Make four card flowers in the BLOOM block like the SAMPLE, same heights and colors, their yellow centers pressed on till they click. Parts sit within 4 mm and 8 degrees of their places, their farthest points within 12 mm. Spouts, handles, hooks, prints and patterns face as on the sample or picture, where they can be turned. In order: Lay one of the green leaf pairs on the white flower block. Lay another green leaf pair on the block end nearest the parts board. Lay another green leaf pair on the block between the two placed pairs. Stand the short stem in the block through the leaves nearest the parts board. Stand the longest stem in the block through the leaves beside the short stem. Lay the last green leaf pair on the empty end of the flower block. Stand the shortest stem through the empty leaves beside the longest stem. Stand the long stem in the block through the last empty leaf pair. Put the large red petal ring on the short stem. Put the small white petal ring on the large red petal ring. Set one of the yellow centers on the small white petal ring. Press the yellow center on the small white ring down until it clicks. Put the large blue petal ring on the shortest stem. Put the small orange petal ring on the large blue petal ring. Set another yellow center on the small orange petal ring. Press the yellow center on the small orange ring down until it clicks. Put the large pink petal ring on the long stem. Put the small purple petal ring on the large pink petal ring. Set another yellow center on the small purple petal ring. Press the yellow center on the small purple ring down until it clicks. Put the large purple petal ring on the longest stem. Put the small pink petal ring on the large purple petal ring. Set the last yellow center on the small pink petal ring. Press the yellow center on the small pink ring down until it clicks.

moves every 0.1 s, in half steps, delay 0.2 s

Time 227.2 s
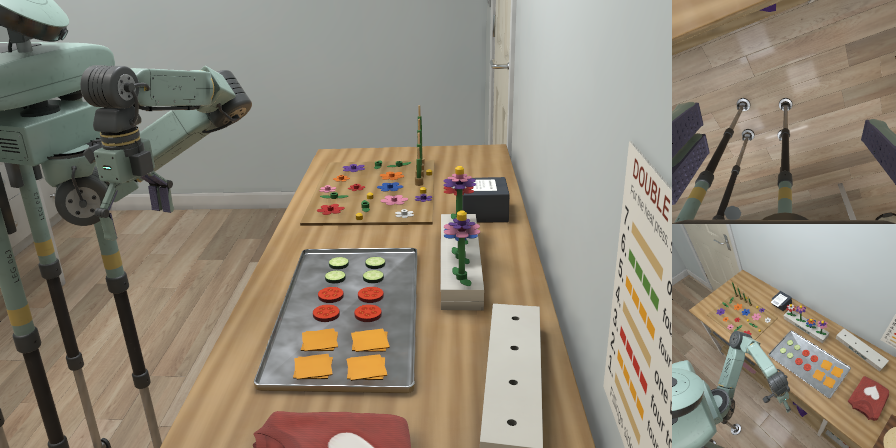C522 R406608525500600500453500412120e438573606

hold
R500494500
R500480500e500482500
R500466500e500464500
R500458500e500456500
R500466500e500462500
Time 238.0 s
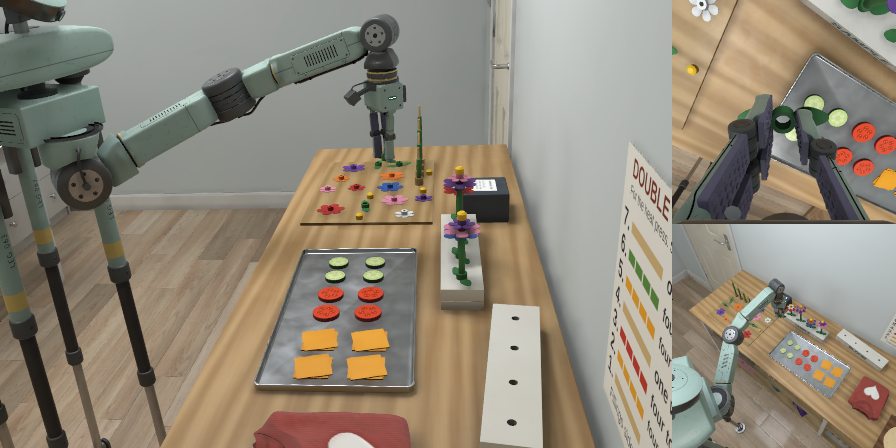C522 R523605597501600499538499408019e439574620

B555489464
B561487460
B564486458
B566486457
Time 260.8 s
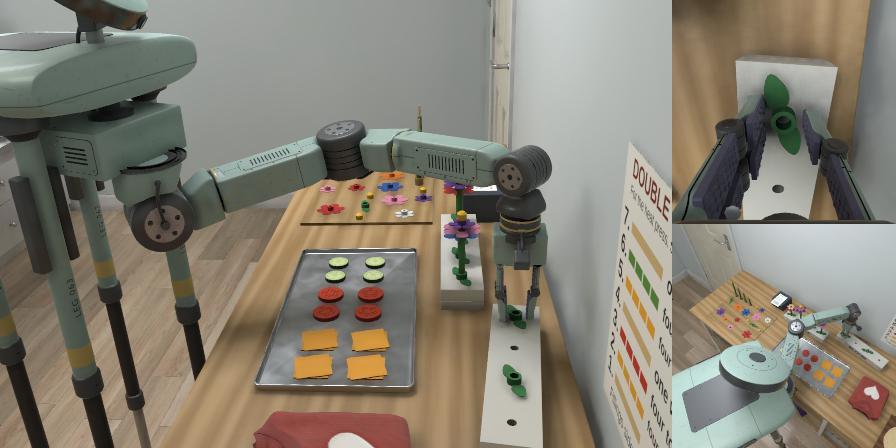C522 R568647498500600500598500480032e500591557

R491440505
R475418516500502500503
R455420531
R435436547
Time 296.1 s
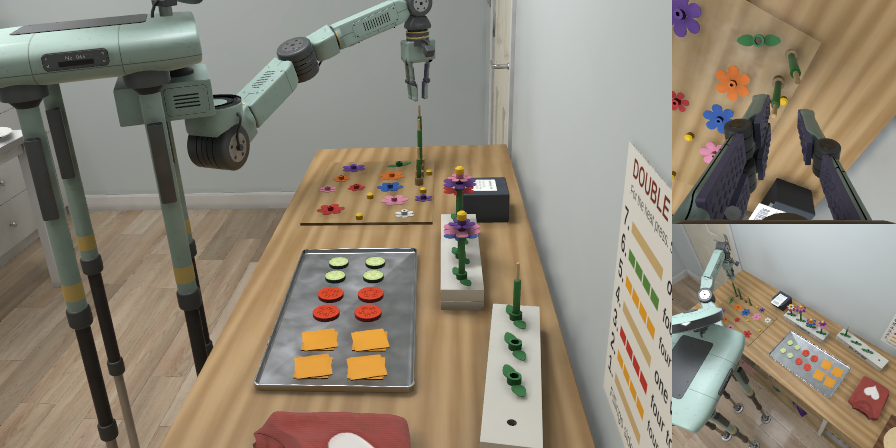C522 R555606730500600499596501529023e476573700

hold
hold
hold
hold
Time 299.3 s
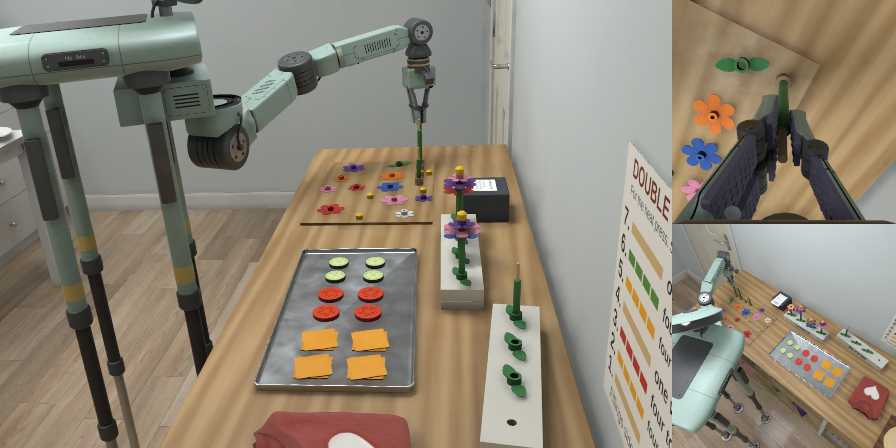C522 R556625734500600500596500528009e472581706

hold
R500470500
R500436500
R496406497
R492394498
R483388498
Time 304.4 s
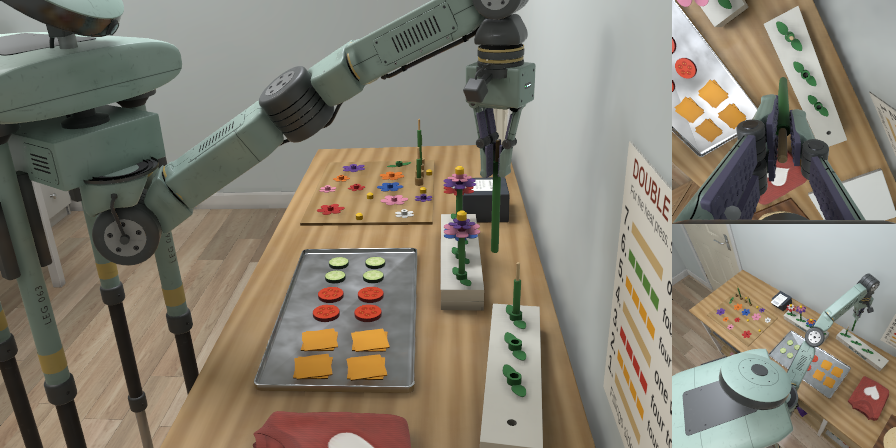C522 R558581489500600500576500435009e483560520

R509594500500504500500
R504592500500504500500
R502572499
R500548500497502499500
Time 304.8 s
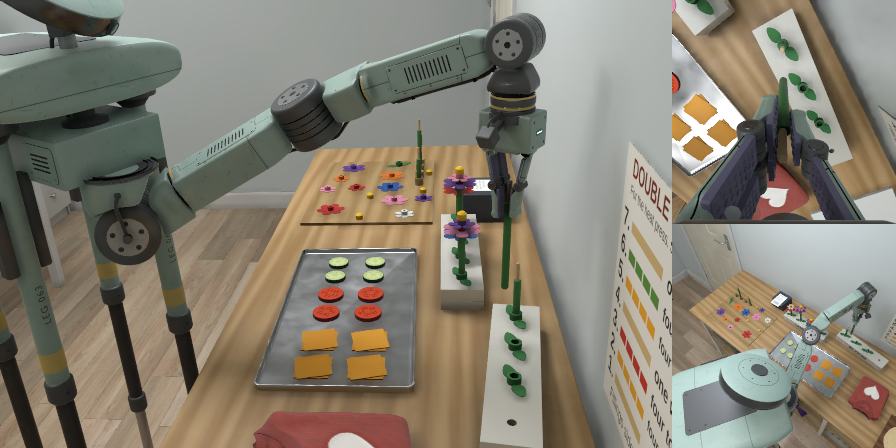C522 R561601489500600501574501433009e486567531

R500526500
hold
hold
hold
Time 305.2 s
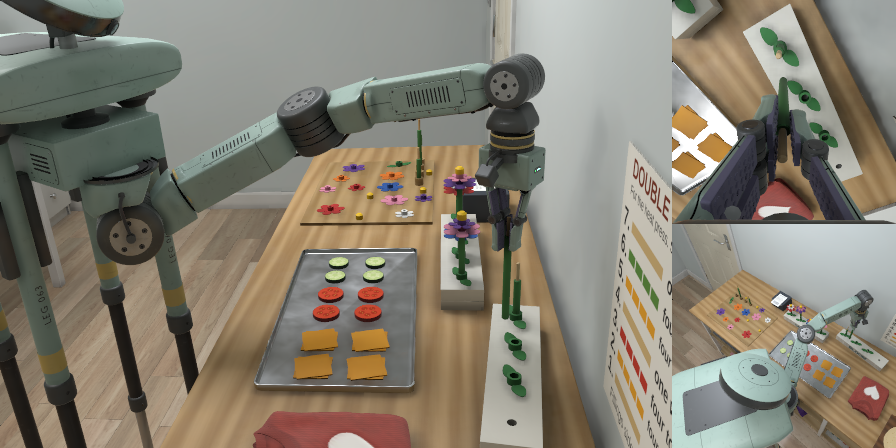C522 R561610489500600500573500432009e486570535

R503500471
R505504443
R504512436
R503516451
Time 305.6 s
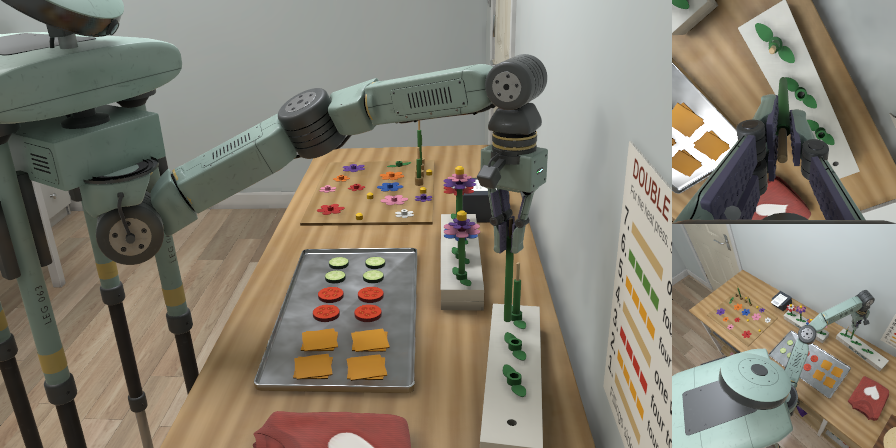C522 R562610483500600500573500432009e488571529

R502510474
hold
hold
hold
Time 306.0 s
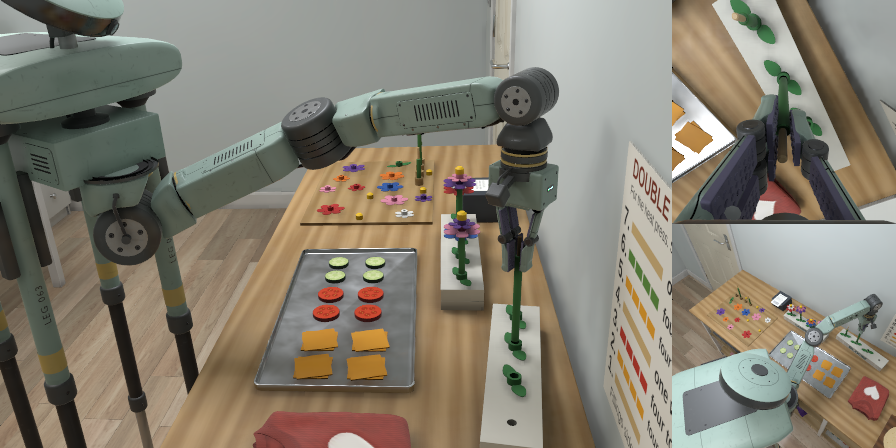C522 R562612476500600500573500432009e489572524

hold
R500500500
R500502500
R500504500
R500506500
R500510500
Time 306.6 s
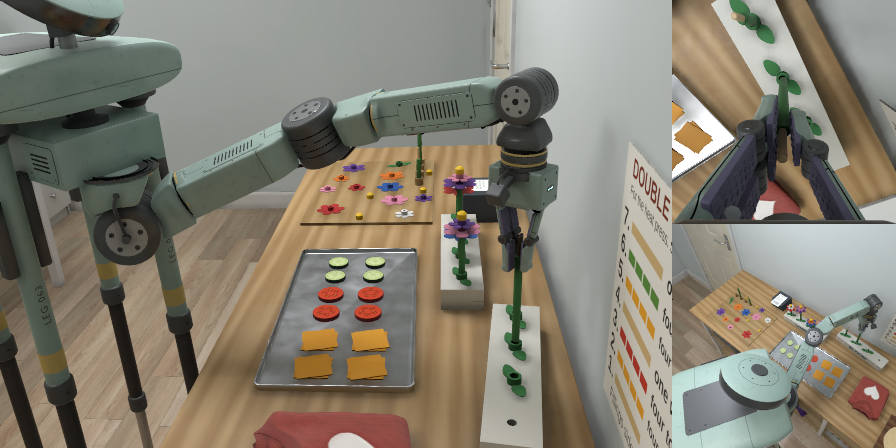C522 R562612476500600500573500432009e489572524

R498512501
R498512501
R501510502
R501510502
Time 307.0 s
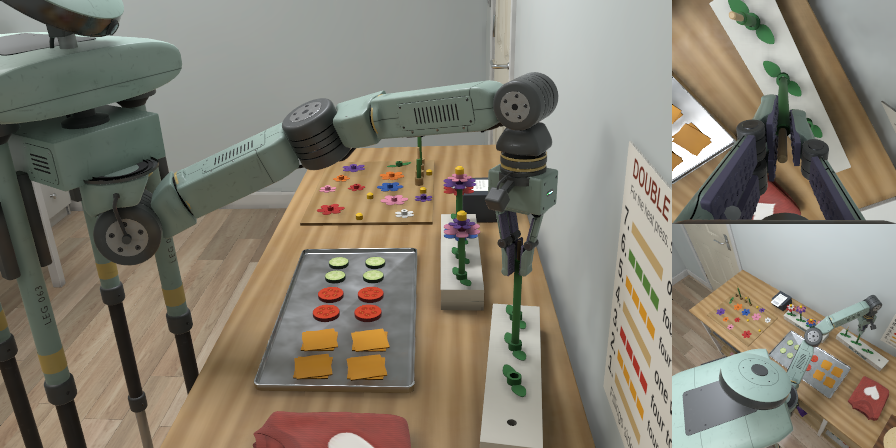C522 R562614476500600500573500432009e489573525

R500512500
R500512500
R500512500
R500510500
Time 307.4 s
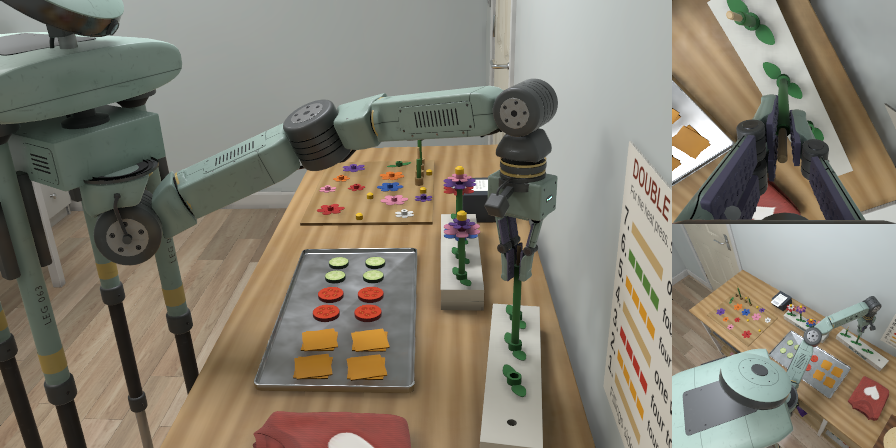C522 R562617477500600500573500432009e489574526

R500510500
R500510500
R500510500
R500510500
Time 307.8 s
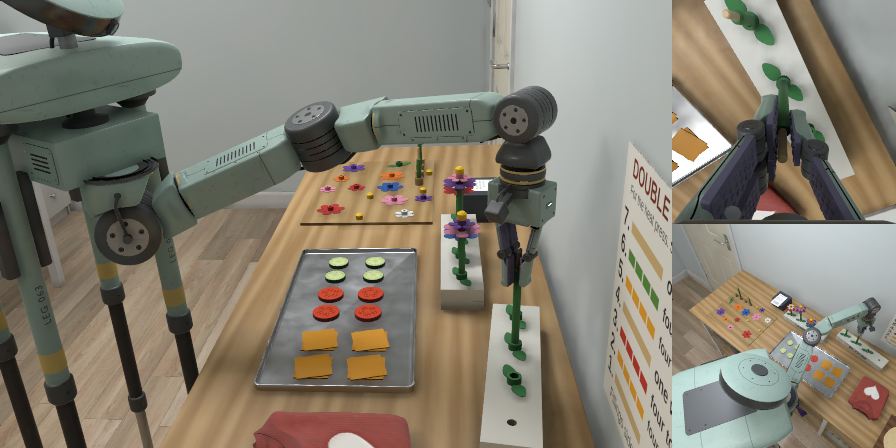C522 R562619477500600500573500432009e489575527

R500512500
R500512500
hold
R500502500500500500514
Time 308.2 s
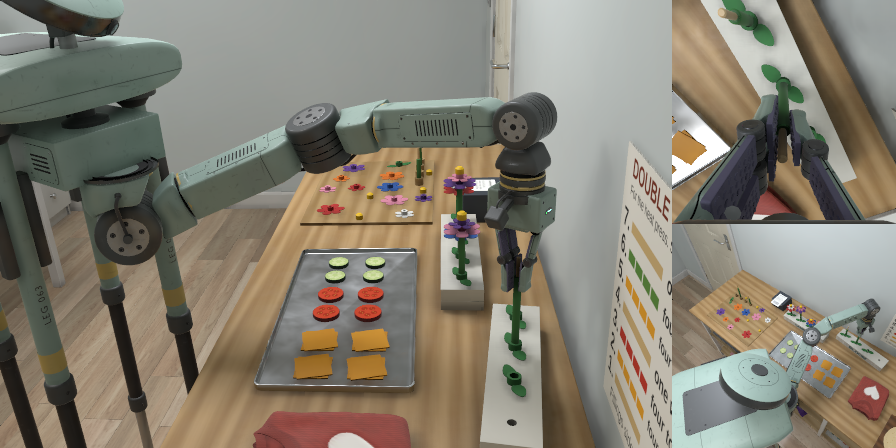C522 R562621477500600500573500432009e490576528

hold
hold
hold
hold
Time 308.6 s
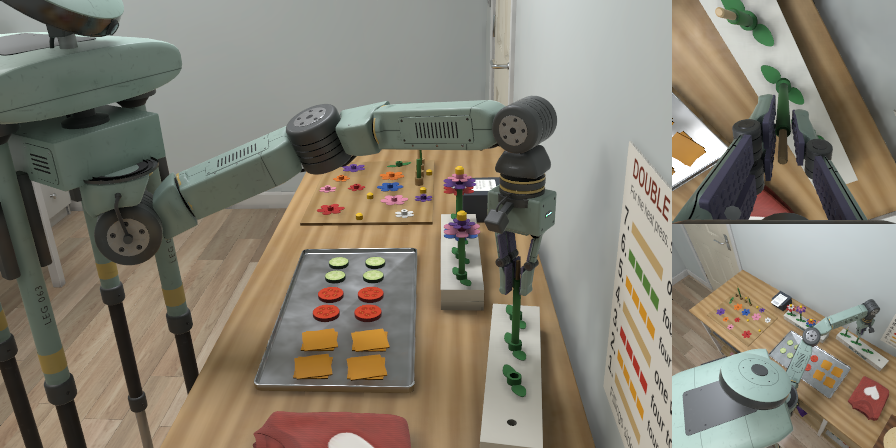C522 R562622477500600500573500432017e490576528

hold
hold
hold
R500494500500500500511
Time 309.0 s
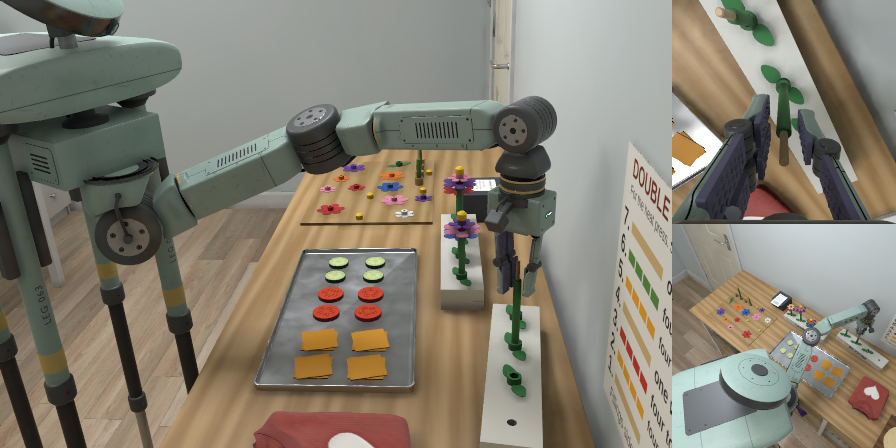C522 R562622477500600500573500432023e490576528

R500468500
R497438499
R494414501500494500500
R490410503502486499500
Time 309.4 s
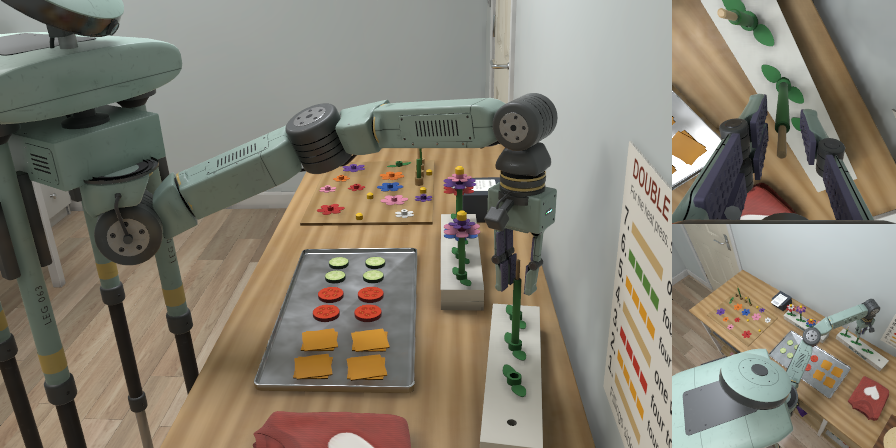C522 R562618477500600500573500432034e489573526

R489428504502476499500
R486456503501466502500
R486476503501460502500
R484484504500460500500
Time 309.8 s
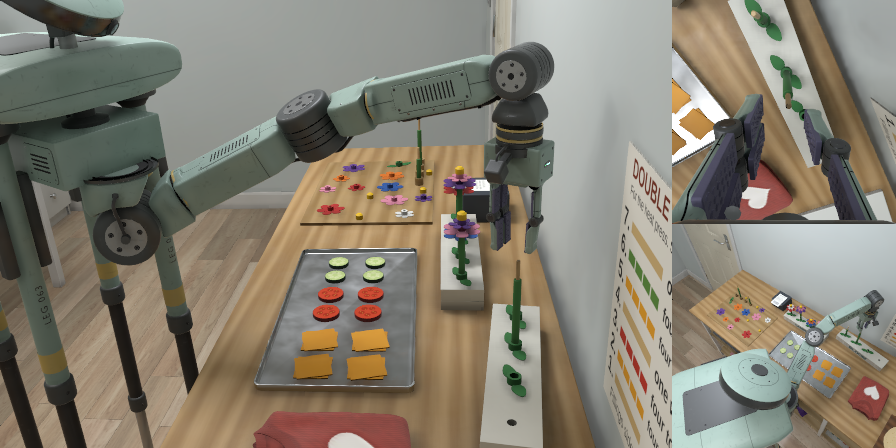C522 R560602477500600500580500440034e487568522

R484490504500460500500
R485496506500460500500
R486500503500460500500
R485500506500460500500
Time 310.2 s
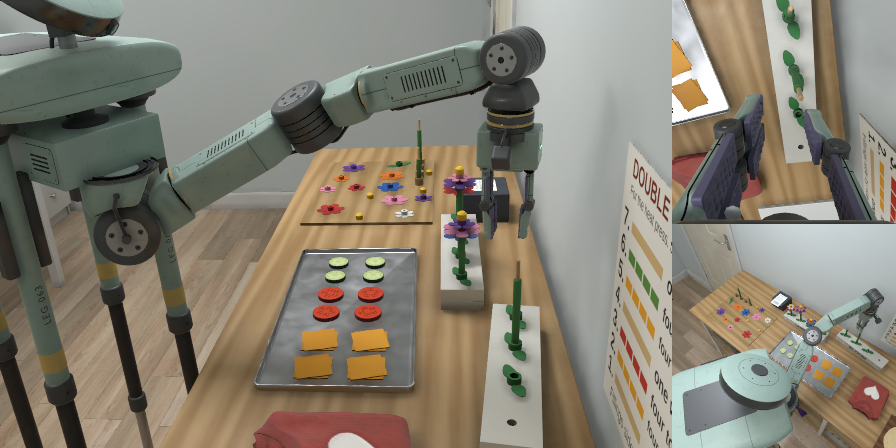C522 R557598478500600500595500469034e485564526

R484500504500460500500e490484519
R484502504500460500500
R486504503498462501500
R486506503498462501500e495500521
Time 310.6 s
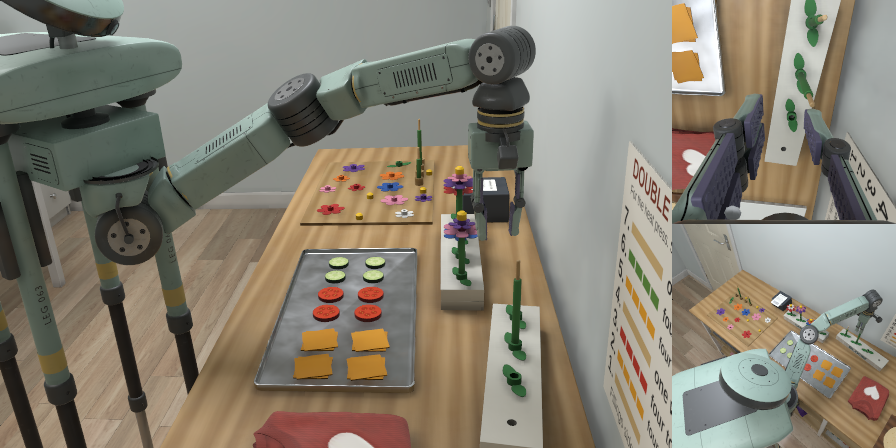C522 R554598479500600500600500495034e484562529

R484508504500460500500e501508522
R484512504500462500500
R486520503500470500500
R489526504501480502500e501510522
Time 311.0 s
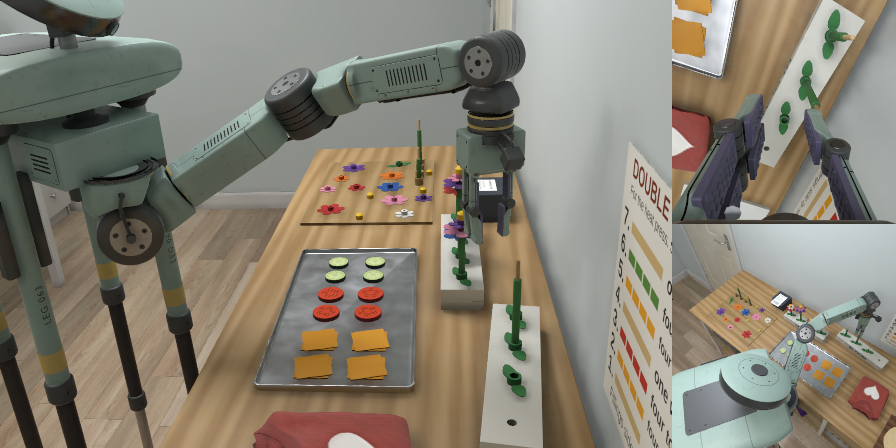C522 R550600480500600500596500527034e482562535

R492520502e504514516
R498508501500498500500
hold
hold
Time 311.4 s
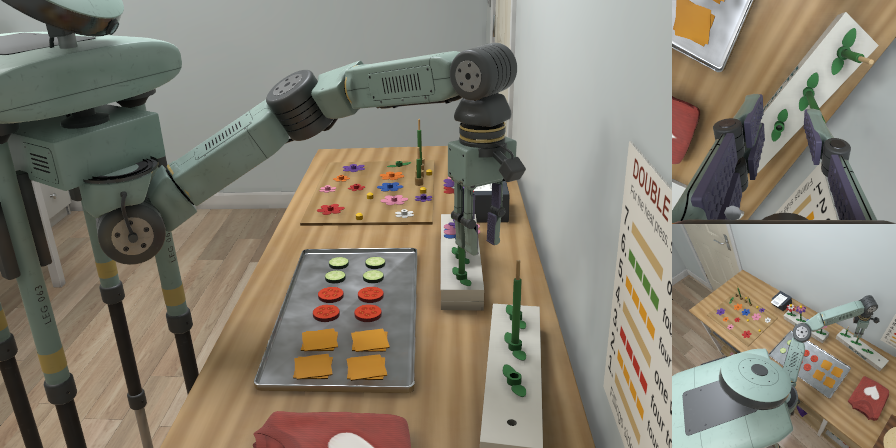C522 R548604480500600500592500539034e483563538

hold
B499502505
B498506514
B497511524
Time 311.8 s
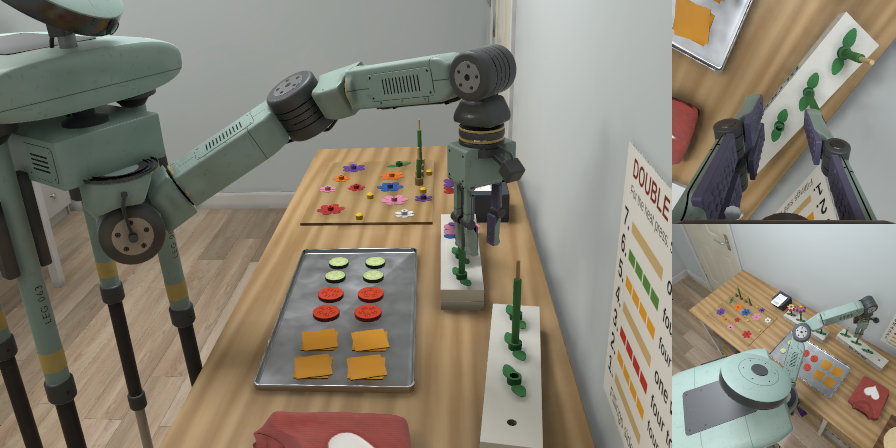C522 R548604480500600500592500539034e483563539

B496516533
B495520543
B494523551
B492525558
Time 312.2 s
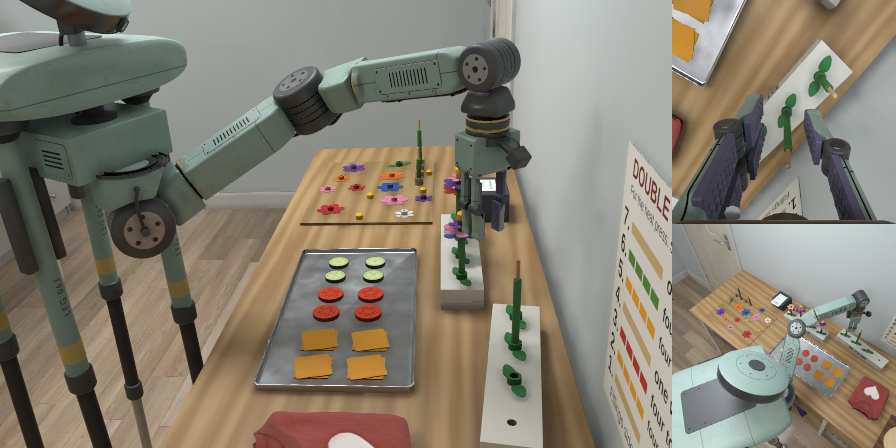C522 R556604500500600501589500546034e486563556

B491529566
B490531570
B489533574
B489534576
